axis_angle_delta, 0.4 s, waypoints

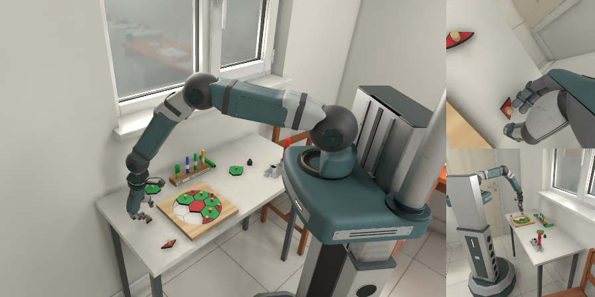R 564 -258 54, -33 -47 -82, 64 53 -56, 27, tips 15 26 125, 24 67 125, 6 68 125. Base. Camera 418 620 859, -13 -84 -52, -99 12 4

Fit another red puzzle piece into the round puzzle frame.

position: 0.0 -0.3 -0.2; rotation: 0.08 -0.39 -0.92 51.2; thumb: 0.0 0.0 0.0; index: 0.1 0.0 0.0; middle: 0.0 0.0 0.0
base: 0.0 0.0 0.0
